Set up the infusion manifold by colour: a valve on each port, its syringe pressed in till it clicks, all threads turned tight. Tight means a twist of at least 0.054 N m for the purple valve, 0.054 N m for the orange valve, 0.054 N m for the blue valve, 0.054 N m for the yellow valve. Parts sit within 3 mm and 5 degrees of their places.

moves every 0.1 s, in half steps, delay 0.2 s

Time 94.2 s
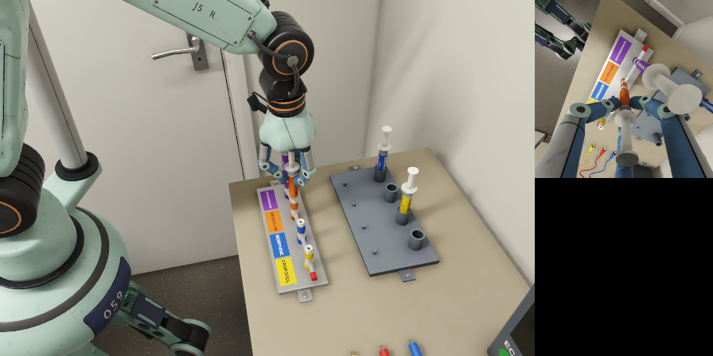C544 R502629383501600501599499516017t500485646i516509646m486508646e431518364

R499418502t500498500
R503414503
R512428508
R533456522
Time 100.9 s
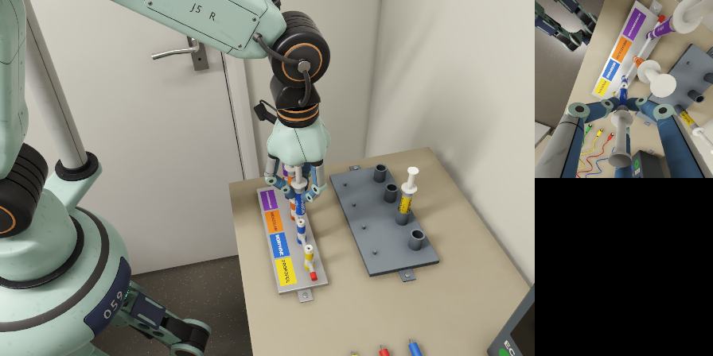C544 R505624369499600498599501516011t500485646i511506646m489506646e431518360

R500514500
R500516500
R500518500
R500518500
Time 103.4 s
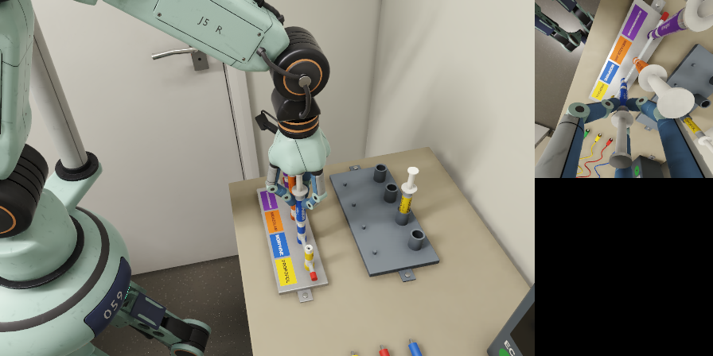C544 R505629369499600498599501516011t500485646i511506646m489506646e433519360

R500494500t500495499i504502499m496503499
R500484500t500489500i511506500m490506500
R498470499i509505501m492505501
R498442499t500496501i507504501
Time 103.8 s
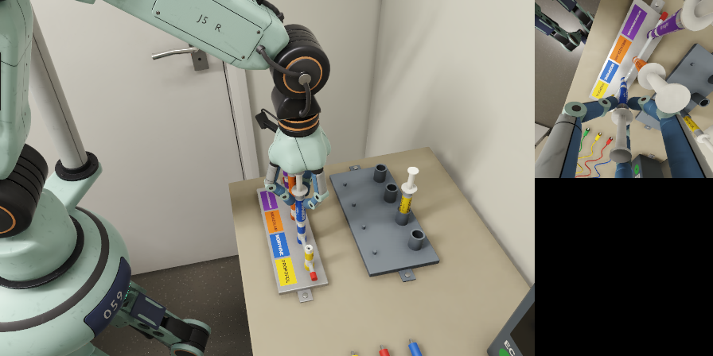C544 R505628369499600498599501516019t500480646i514508646m485509645e432519360

R500418500
R504416501
R512428503m499500500
R534454505500500500500
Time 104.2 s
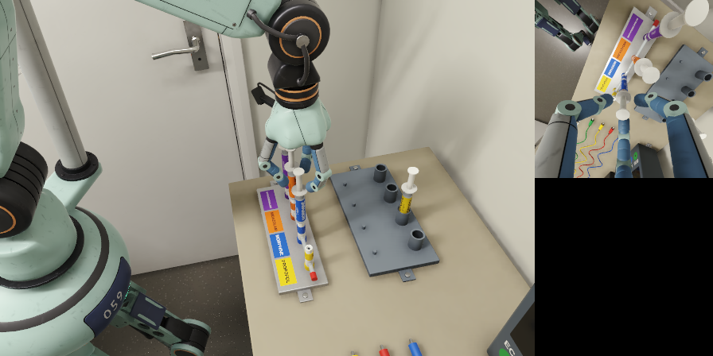C544 R505614369500600498599501516035t500474647i522513647m479513647e427516360

R558480510
R577508513
R589526514
R592536513501500498500
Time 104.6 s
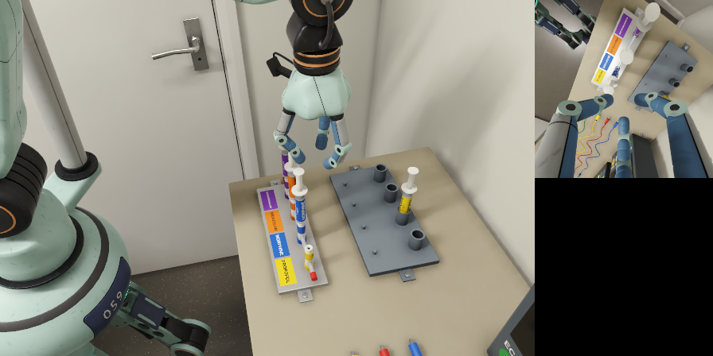C544 R514605370500600498599501516035t500474647i523513647m478513647e430518360

R591538515
R593536515
R591532515502500499500
R582528512
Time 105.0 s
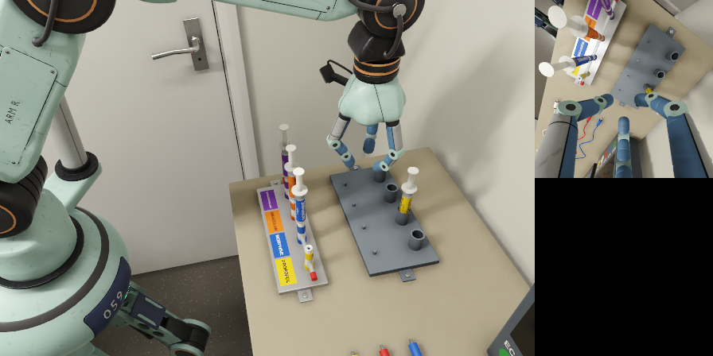C544 R535613374499600498599501516035t500474647i523513647m478513647e448530363

R570522511501500496500
R547514509
R526508505
R512502501
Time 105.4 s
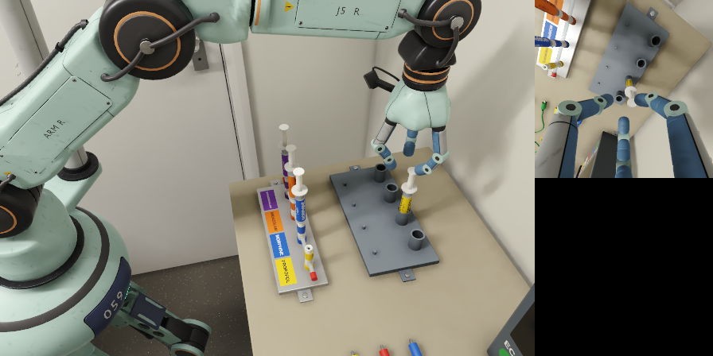C544 R551618376500600499599500516035t500474647i523513647m478513647e464546366

R506500500
hold
R502500501
hold
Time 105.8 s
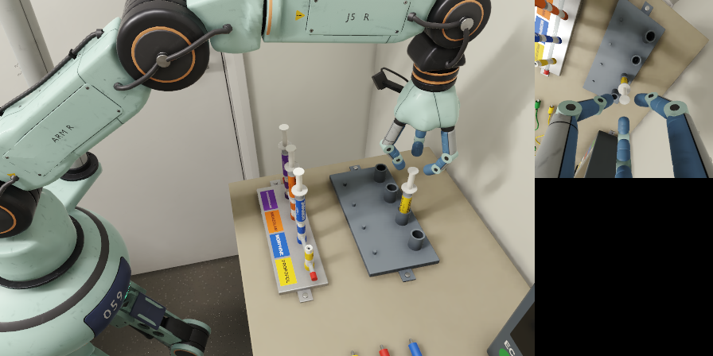C544 R554619377501600499599500516035t500474647i523513647m478513647e467551367

hold
hold
R500522500
R500548500
R500566500
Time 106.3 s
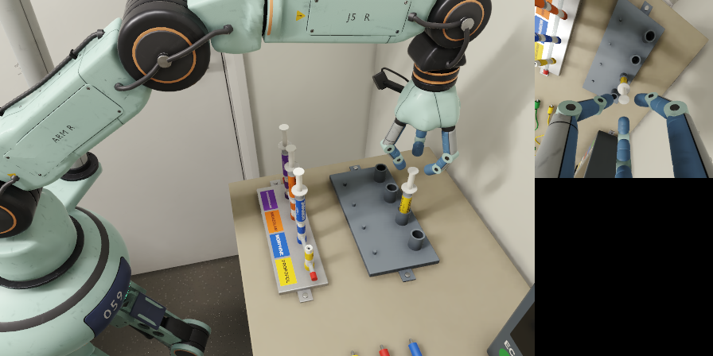C544 R554619377501600499599499516035t500474647i523513647m478513647e467551367

R500570500t500505500i495497500m504498500
R500566500
R500554500t500505500m504498500
R500538500t500505500i495497500m504498500
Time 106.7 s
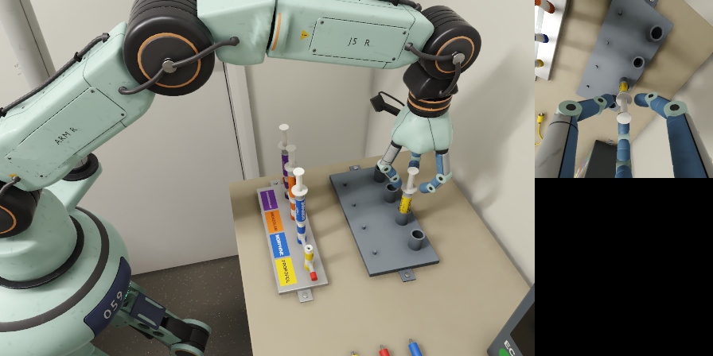C544 R554632377501600499599500516034t500475647i522512647m478512647e469553367

R500522500t500505500i495497500m504498500
Rt500505500i495497500m504497500
Rt500505500i495497500m504497500
Rt500505500i495497500m504497500
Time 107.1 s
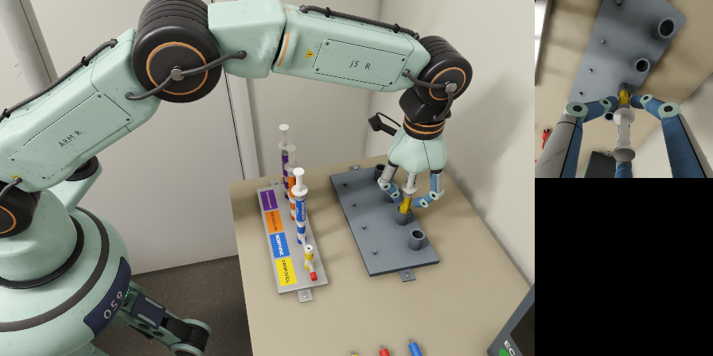C544 R554640377501600499599499516021t500482647i516509647m483510647e470555367

Rt500500499i499500499m505498500
R500498500t500502499i497498498m502499499
R500480500t500510495i487492492m511494493
R500456500t500517492i479488487m518490488
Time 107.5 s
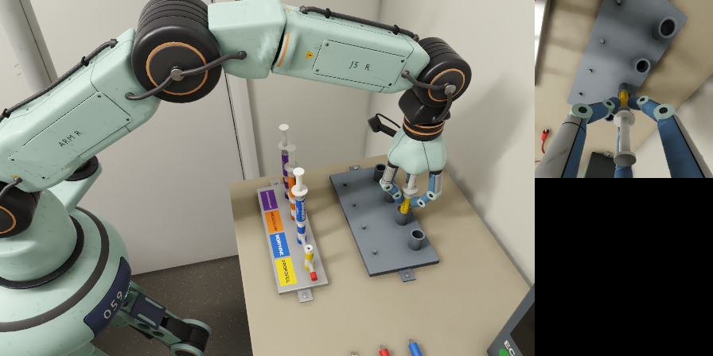C544 R554641377501600499599499516014t500486647i513508648m487507647e470555367

R496434499i479488487m518490488
R489422493
R474432480
R459446468
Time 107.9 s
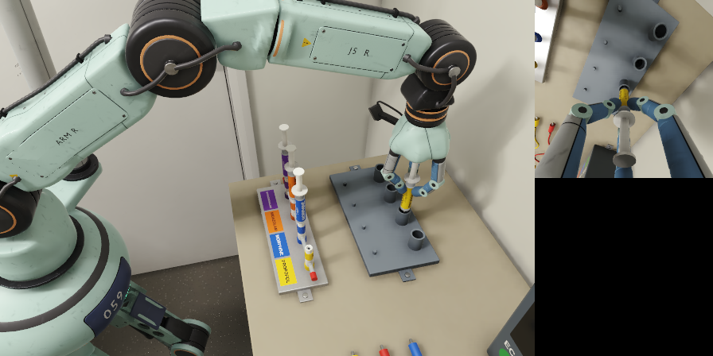C544 R554632376501600499599499516011t500487646i511507647m488507646e468552367

R441466457i481488488
R427482449
R418494444t500516492i480487487m519489488
R413500445t500518490i477486484m521488486
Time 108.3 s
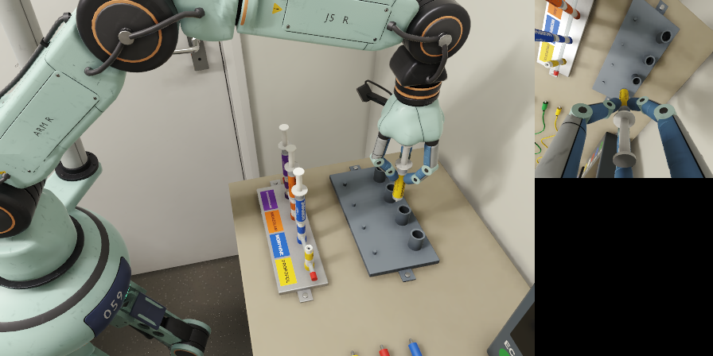C544 R545620370501600499599499516011t500487646i511507647m488507646e459540363

R409502452t500520489i475484482m523487484
R407502460t500520487i474484480m525486482
R413504470t500520488
R423504477
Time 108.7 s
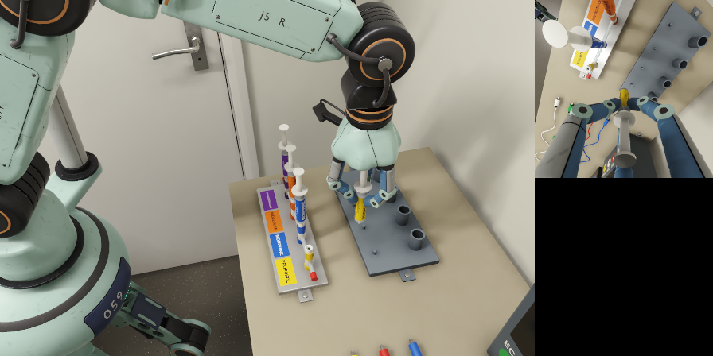C544 R526619358502600500599499516010t500488646i511507647m488507646e443526358

R447502488t500517490i477485483m522487485
R471502494t500516492i479486486m519489488
R486502498t500514493i481487488m517490489
R494500498
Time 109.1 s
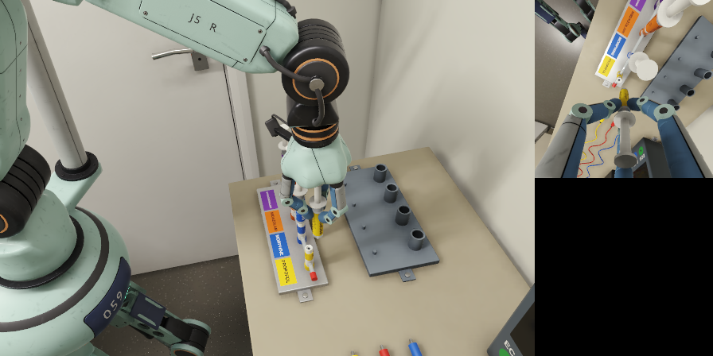C544 R510620353501600499599499516010t500488646i511507646m488507646e431518356

Rt500515492
hold
R500500500
hold
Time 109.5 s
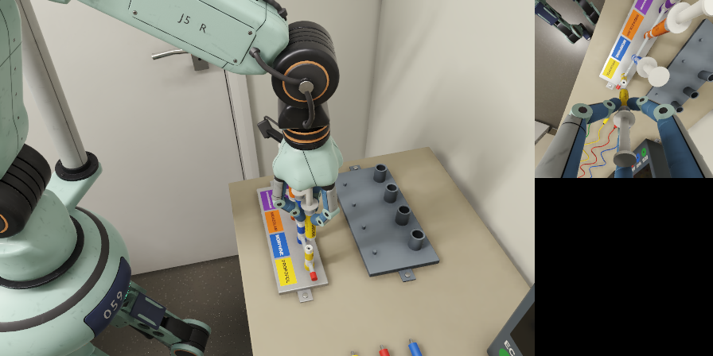C544 R508620353501600499599499516011t500487646i512507647m488507646e429518356

hold
R499508502502500501500
R497516503
R497520503502500501500
R497522503
R498520501
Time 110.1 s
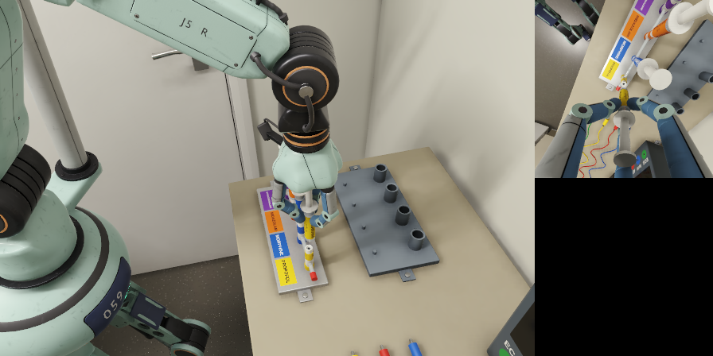C544 R507622353501600500599499516011t500487646i512507647m488507646e430518356

R499516502
R500514500
R500514500
R500514500
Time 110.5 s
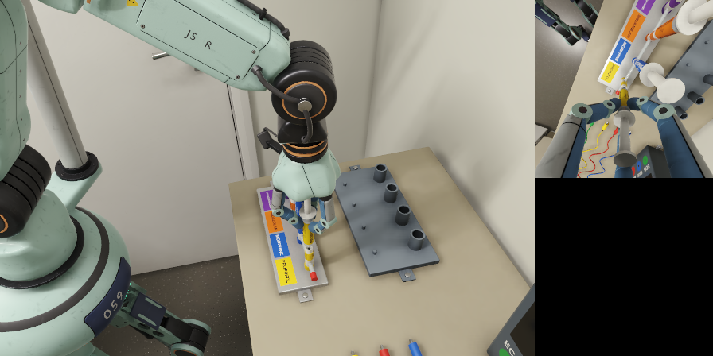C544 R507626354500600501599500516011t500487646i512507647m488507646e432519356

R500516500
R500518500
R500524500t500517491i479486485m520489487
R500532500t500518490i476486483m522487485
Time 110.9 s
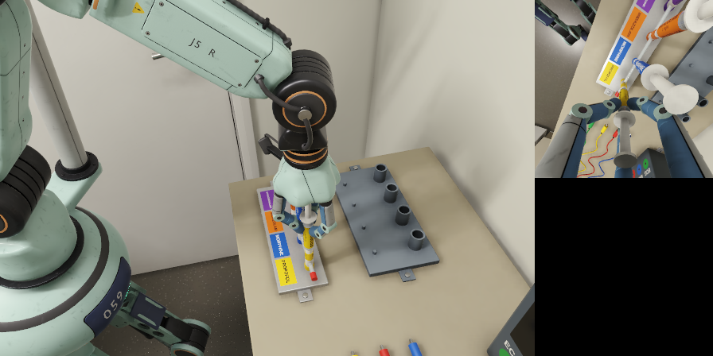C544 R507629354501600501599499516010t500487646i512507647m488507646e433519356

R500536500t500520488i474484481m524486483
R500538500
R500538500i474484482
R500538500
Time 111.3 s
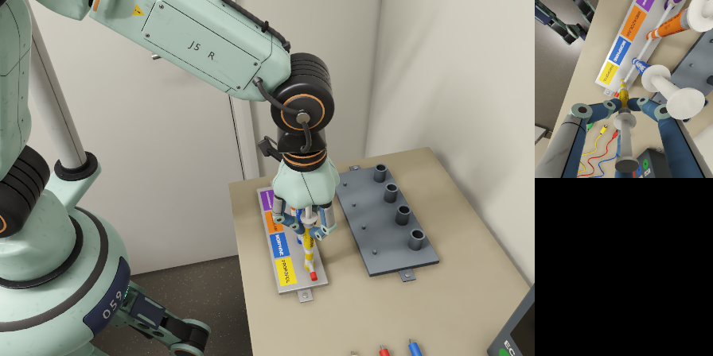C544 R507630354501600501599498516010t500488645i511507646m488507645e434520356

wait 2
R498530499
R498520499
R500510500
R500500500
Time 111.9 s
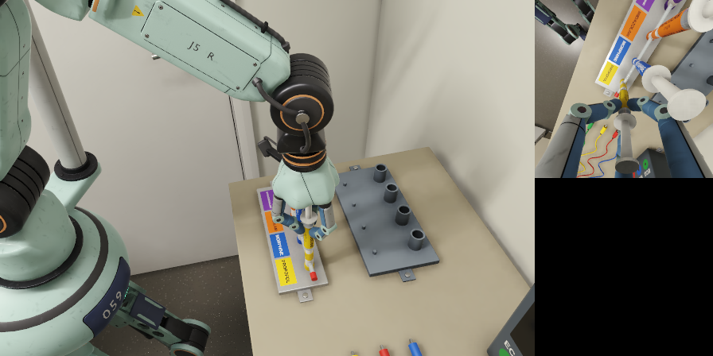C544 R507630354502600501599498516010t500488645i511507645m488507644e433520356

R500496500
R500492500
Rt500515492i480488487m518490489
Rt500517491i478487485m520489487
